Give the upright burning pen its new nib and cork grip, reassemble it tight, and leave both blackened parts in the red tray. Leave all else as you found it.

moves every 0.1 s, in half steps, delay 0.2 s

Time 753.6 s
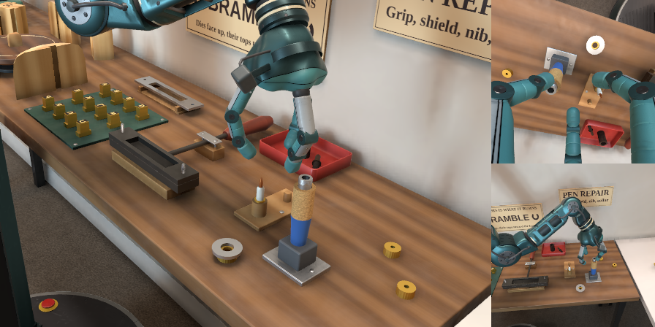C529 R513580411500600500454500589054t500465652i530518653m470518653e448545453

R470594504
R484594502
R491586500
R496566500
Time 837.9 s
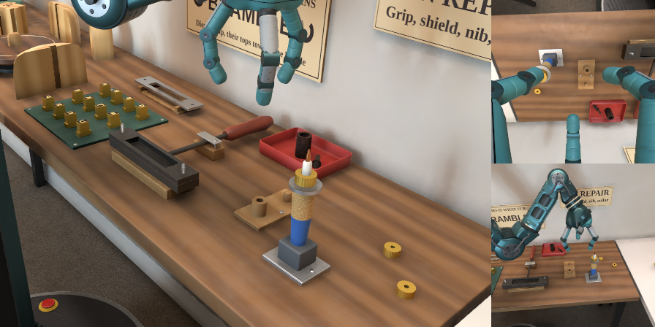C529 R507559419500600500483500599080t500452652i542524652m459524652e455542454

hold
hold
hold
hold
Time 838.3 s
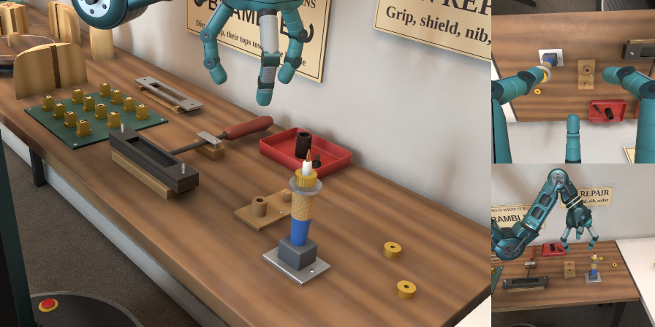C529 R507559419500600500483500599080t500452652i542524652m459524652e455542454

hold
hold
hold
hold
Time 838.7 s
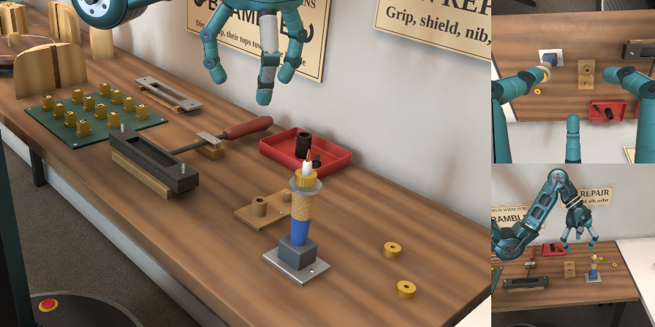C529 R507559419500600500483500599080t500452652i542524652m459524652e455542454

done
